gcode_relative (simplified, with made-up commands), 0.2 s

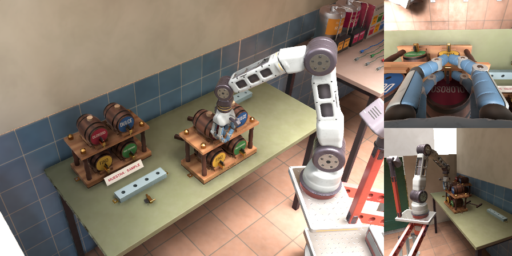R 702 -158 229, -2 0 -100, 81 59 -2, 0, tips 19 -5 146, 18 7 146, -18 14 146, -18 -15 147. Base. Camera 926 1133 1329, -5 -78 -63, -100 6 0

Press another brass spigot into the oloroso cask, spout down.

G91 G1 X2.8 Y-4.1 Z0.2 A0.0 B0.0 C0.0 S0.3
